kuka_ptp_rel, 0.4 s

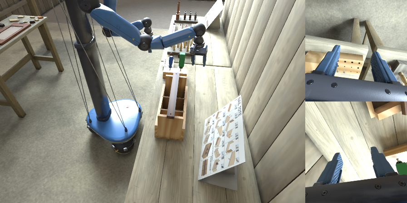R joints -8 46 65 0 -102 -68, 701 -126 288, 15 2 -99, -96 23 -14, 60. L joints 5 -21 131 0 -103 -5, 324 238 159, 12 2 -99, 0 100 2, 65. Torso joints 756. Base. Camera 591 -1240 993, -12 71 -69, 99 16 -1

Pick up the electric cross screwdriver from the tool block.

R: PTP_REL {A1 -7.19, A2 0.16, A3 -1.48, A4 0.77, A5 0.17, A6 33.04}
R: GRIP(80.5)
L: PTP_REL {A1 -0.34, A2 -0.04, A3 0.09, A4 -0.11, A5 -0.03, A6 0.30}
SET_base({forward -0.1, left -0.3, turn_left -0.03})
